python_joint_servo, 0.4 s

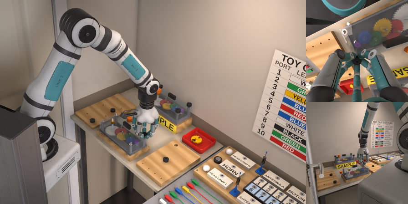R joints 27 25 117 0 38 -21, 472 -210 893, -1 0 -100, 100 -10 0, 19, tips 0 -17 146, 16 -6 145, 11 14 145, -10 14 146, -16 -5 145. Torso joints 667. Base. Camera -640 -737 1928, 75 34 -58, 45 -89 7
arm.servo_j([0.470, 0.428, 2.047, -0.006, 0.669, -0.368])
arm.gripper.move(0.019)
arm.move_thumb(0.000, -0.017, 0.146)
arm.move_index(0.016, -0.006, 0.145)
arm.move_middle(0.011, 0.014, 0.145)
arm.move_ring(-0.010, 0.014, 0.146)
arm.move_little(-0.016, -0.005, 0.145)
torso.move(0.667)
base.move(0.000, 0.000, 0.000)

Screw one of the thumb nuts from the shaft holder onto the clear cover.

arm.servo_j([0.472, 0.431, 2.042, -0.001, 0.676, 0.484])
arm.gripper.move(0.004)
arm.move_thumb(0.000, -0.008, 0.140)
arm.move_index(0.006, 0.001, 0.140)
arm.move_middle(0.003, 0.004, 0.138)
arm.move_ring(-0.002, 0.002, 0.137)
arm.move_little(-0.006, -0.003, 0.140)
